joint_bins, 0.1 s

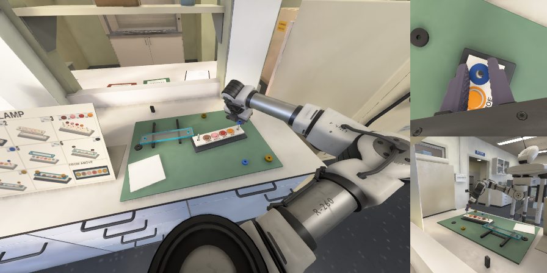R joints 67 106 -88 112 -105 83 85, 778 -142 99, 41 -31 -86, -60 -80 0, 23. Torso joints 624. Base. Head 3 46. Camera 251 4 517, 70 3 -71, 5 -100 0

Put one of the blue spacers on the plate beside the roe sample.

128 127 127 128 127 127 128 32 128 128 128 128 128 128
